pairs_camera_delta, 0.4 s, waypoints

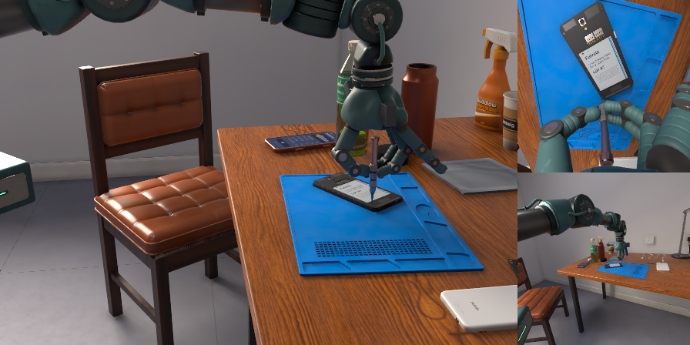R 181 3 917, 7 92 38, 97 -15 17, 4, tips 0 -14 129, 35 102 130, 12 7 130, -12 10 131, -35 100 132. Camera 404, -1 -93 -37

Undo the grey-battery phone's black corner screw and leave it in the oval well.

position x=+0 y=-3 z=-1 rotation rx=+0.0 ry=+0.1 rz=+0.0 grip=-4 thumb thumb_x=+0 thumb_y=+12 thumb_z=-8 index index_x=+0 index_y=-5 index_z=+4 middle middle_x=+0 middle_y=-8 middle_z=-5 ring ring_x=+0 ring_y=-11 ring_z=-6 little little_x=+0 little_y=-3 little_z=+2
